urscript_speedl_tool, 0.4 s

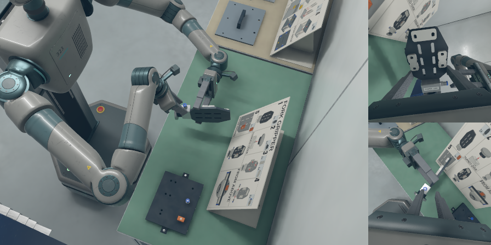R -20 1207 638, 41 91 10, 38 -7 -92, 36. L 44 1280 647, -35 0 -94, -10 -99 4, 105. Base. Camera 1415, -1 90 43, 100 1 0

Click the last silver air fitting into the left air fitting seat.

speedl(in_tool([-0.097, 0.214, 0.061, -0.16, -0.09, 0.55]), a=5) # right
rq_move(183) # right
speedl(in_tool([0.000, 0.000, 0.001, 0.00, 0.00, 0.00]), a=5) # left
rq_move(66) # left
set_base([0.000, 0.000, 0.000])
